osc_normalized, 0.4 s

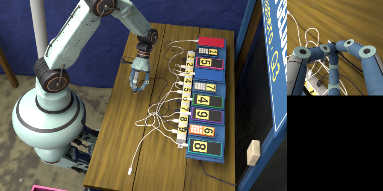R 314 22 101, -31 -57 -76, 36 67 -65, 5, tips 0 -8 144, 11 3 145, -11 3 146. Base. Camera 223 -912 1232, 8 61 -78, 99 -15 -1

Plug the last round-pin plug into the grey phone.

[0.282, 0.076, 0.080, -0.007, 0.005, 0.632, 1.00, 0.000, 0.000, 0.000, 0.000, 0.000, 0.000, 0.001, 0.007, -0.004, 0.000, 0.000, 0.000]
